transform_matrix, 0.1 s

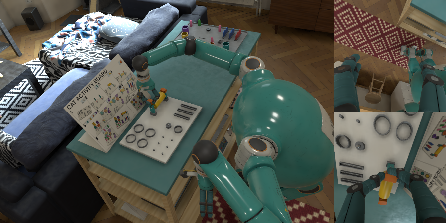R 578 -125 927, 1 0 -100, 100 -7 1, 13, tips 0 -19 145, 12 2 144, -12 20 147. L 241 378 1007, 0 0 -100, 0 -100 0, 126, tips 0 75 145, 12 -74 147, -12 -74 147. Base. Camera 161 848 1923, 23 -65 -72, -97 -18 -14
right matrix: 0.066 0.998 0.009 0.578 0.998 -0.066 -0.004 -0.125 -0.003 0.009 -1.000 0.927; gripper: 0.013; thumb: 0.000 -0.019 0.145; index: 0.012 0.002 0.144; middle: -0.012 0.020 0.147
left matrix: 1.000 0.000 0.002 0.241 0.000 -1.000 0.000 0.378 0.002 0.000 -1.000 1.007; gripper: 0.126; thumb: 0.000 0.075 0.145; index: 0.012 -0.074 0.147; middle: -0.012 -0.074 0.147
base: 0.000 0.000 0.000

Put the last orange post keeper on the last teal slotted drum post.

right matrix: 0.062 0.998 0.010 0.578 0.998 -0.062 0.005 -0.125 0.006 0.010 -1.000 0.921; gripper: 0.000; thumb: 0.000 -0.008 0.141; index: 0.012 0.001 0.144; middle: -0.012 0.004 0.141
left matrix: 1.000 0.000 0.002 0.242 0.000 -1.000 -0.001 0.378 0.002 0.001 -1.000 1.007
